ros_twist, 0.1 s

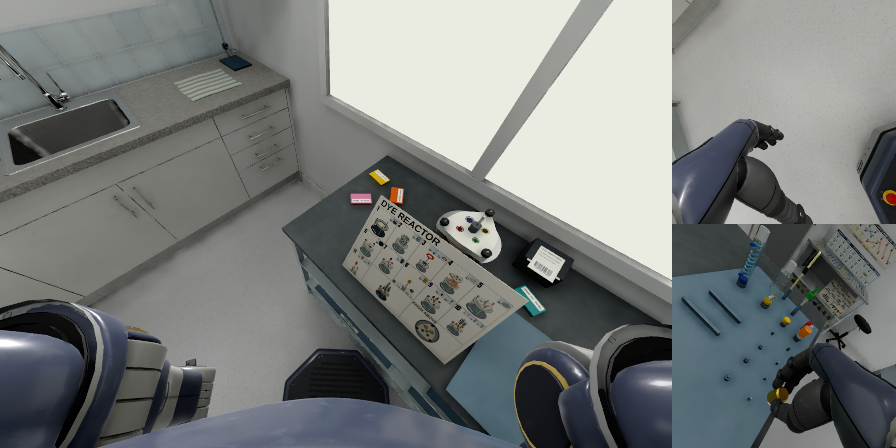R -13 -456 900, 0 0 -100, -53 -84 0, 11, tips 15 33 124, 24 58 125, 6 60 125, -10 42 57, -22 42 52. L 28 467 594, -38 -44 -81, -38 -72 57, 96, tips 15 12 123, 21 -106 124, 4 -106 125, -13 -107 122, -28 -104 102. Base. Camera 102 3 1571, 57 2 -82, 4 -100 0

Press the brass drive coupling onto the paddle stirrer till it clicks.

right_twist: {linear: {x: 0.100, y: 0.006, z: 0.199}, angular: {x: -0.01, y: 0.00, z: 0.31}}
right_gripper: {position: 0.000}
right_thumb: {thumb_x: 0.000, thumb_y: 0.000, thumb_z: 0.000}
right_index: {index_x: 0.000, index_y: 0.000, index_z: 0.000}
right_middle: {middle_x: 0.000, middle_y: 0.000, middle_z: 0.000}
right_ring: {ring_x: 0.000, ring_y: 0.000, ring_z: 0.000}
right_little: {little_x: 0.000, little_y: 0.000, little_z: 0.000}
left_twist: {linear: {x: 0.000, y: 0.000, z: 0.000}, angular: {x: 0.00, y: 0.00, z: 0.00}}
left_gripper: {position: 0.096}
left_thumb: {thumb_x: 0.000, thumb_y: 0.000, thumb_z: 0.000}
left_index: {index_x: 0.000, index_y: 0.000, index_z: 0.000}
left_middle: {middle_x: 0.000, middle_y: 0.000, middle_z: 0.000}
left_ring: {ring_x: 0.000, ring_y: 0.000, ring_z: 0.000}
left_little: {little_x: 0.000, little_y: 0.000, little_z: 0.000}
cmd_vel: {linear: {x: 0.000, y: 0.000}, angular: {z: 0.00}}
